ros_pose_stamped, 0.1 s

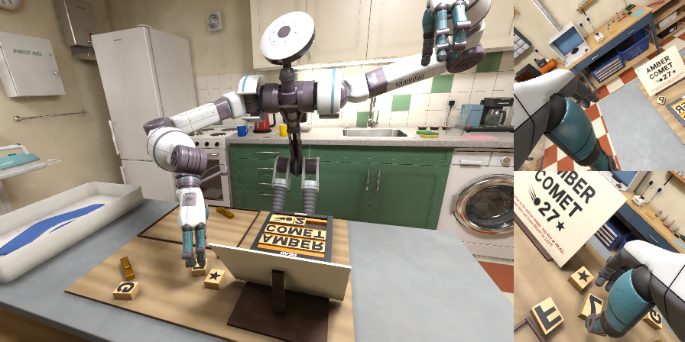R 833 -100 892, 2 1 -100, 92 39 2, 53, tips 21 21 153, 30 95 155, 6 95 154. L 535 450 1346, 0 0 -100, -100 0 0, 119, tips 21 14 152, 30 -130 154, 6 -130 154. Base. Camera 1287 231 1288, -90 -31 -32, -31 95 -5
right_pose: {position: {x: 0.8332, y: -0.0998, z: 0.8918}, orientation: {x: 0.551, y: 0.835, z: 0.010, w: 0.005}}
right_gripper: {position: 0.0531}
right_thumb: {thumb_x: 0.0212, thumb_y: 0.0214, thumb_z: 0.1534}
right_index: {index_x: 0.0299, index_y: 0.0945, index_z: 0.1549}
right_middle: {middle_x: 0.0056, middle_y: 0.0952, middle_z: 0.1541}
left_pose: {position: {x: 0.5350, y: 0.4503, z: 1.3462}, orientation: {x: 0.707, y: -0.707, z: -0.001, w: 0.001}}
left_gripper: {position: 0.1190}
left_thumb: {thumb_x: 0.0214, thumb_y: 0.0135, thumb_z: 0.1519}
left_index: {index_x: 0.0299, index_y: -0.1296, index_z: 0.1536}
left_middle: {middle_x: 0.0057, middle_y: -0.1301, middle_z: 0.1545}
base: {forward: 0.0000, left: 0.0000, turn_left: 0.000}

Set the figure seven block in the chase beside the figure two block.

right_pose: {position: {x: 0.8355, y: -0.1023, z: 0.8852}, orientation: {x: 0.547, y: 0.837, z: 0.009, w: 0.005}}
right_gripper: {position: 0.0534}
right_thumb: {thumb_x: 0.0210, thumb_y: 0.0218, thumb_z: 0.1534}
right_index: {index_x: 0.0298, index_y: 0.0940, index_z: 0.1549}
left_pose: {position: {x: 0.5348, y: 0.4504, z: 1.3464}, orientation: {x: 0.707, y: -0.707, z: -0.001, w: 0.001}}
